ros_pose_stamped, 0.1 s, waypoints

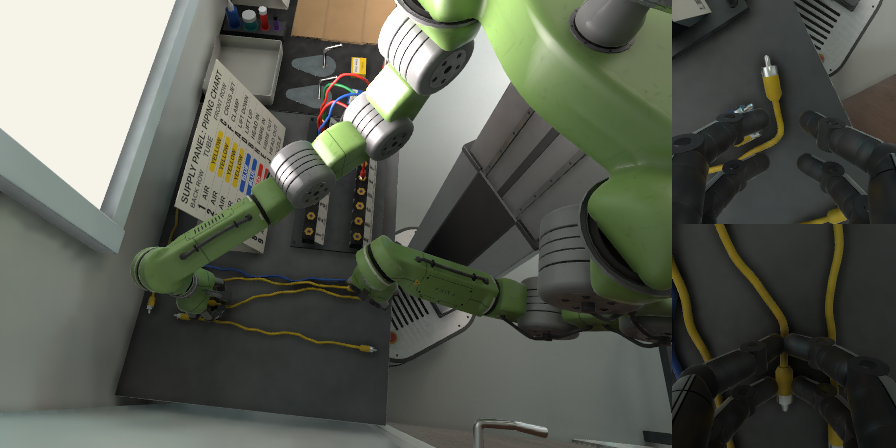R 589 -103 819, -12 10 -99, 62 79 0, 0, tips 18 -6 146, 18 7 146, -18 13 147, -18 -12 147. L 252 36 850, -5 -3 -100, -46 89 -1, 20, tips 18 18 146, 18 -18 147, -18 -18 147, -18 18 147. Base. Camera 449 188 1776, -20 -33 -92, -89 45 3
right_pose: {position: {x: 0.5887, y: -0.1031, z: 0.8190}, orientation: {x: -0.325, y: -0.942, z: -0.025, w: 0.074}}
right_gripper: {position: 0.0000}
right_thumb: {thumb_x: 0.0184, thumb_y: -0.0060, thumb_z: 0.1458}
right_index: {index_x: 0.0184, index_y: 0.0070, index_z: 0.1457}
right_middle: {middle_x: -0.0184, middle_y: 0.0125, middle_z: 0.1471}
right_ring: {ring_x: -0.0184, ring_y: -0.0124, ring_z: 0.1466}
left_pose: {position: {x: 0.2524, y: 0.0362, z: 0.8501}, orientation: {x: 0.234, y: -0.972, z: 0.009, w: 0.028}}
left_gripper: {position: 0.0204}
left_thumb: {thumb_x: 0.0184, thumb_y: 0.0180, thumb_z: 0.1465}
left_index: {index_x: 0.0184, index_y: -0.0183, index_z: 0.1468}
left_middle: {middle_x: -0.0184, middle_y: -0.0183, middle_z: 0.1466}
left_ring: {ring_x: -0.0184, ring_y: 0.0183, ring_z: 0.1465}
base: {forward: 0.0000, left: 0.0000, turn_left: 0.000}

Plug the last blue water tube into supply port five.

right_pose: {position: {x: 0.5887, y: -0.1032, z: 0.8187}, orientation: {x: -0.325, y: -0.942, z: -0.025, w: 0.074}}
right_thumb: {thumb_x: 0.0184, thumb_y: -0.0035, thumb_z: 0.1449}
right_index: {index_x: 0.0184, index_y: 0.0037, index_z: 0.1444}
right_middle: {middle_x: -0.0184, middle_y: 0.0054, middle_z: 0.1446}
right_ring: {ring_x: -0.0184, ring_y: -0.0057, ring_z: 0.1445}
left_pose: {position: {x: 0.2198, y: 0.0057, z: 0.8383}, orientation: {x: 0.317, y: -0.942, z: 0.037, w: 0.109}}
left_gripper: {position: 0.0207}
left_index: {index_x: 0.0184, index_y: -0.0200, index_z: 0.1468}
left_middle: {middle_x: -0.0184, middle_y: -0.0199, middle_z: 0.1468}
left_ring: {ring_x: -0.0184, ring_y: 0.0191, ring_z: 0.1466}
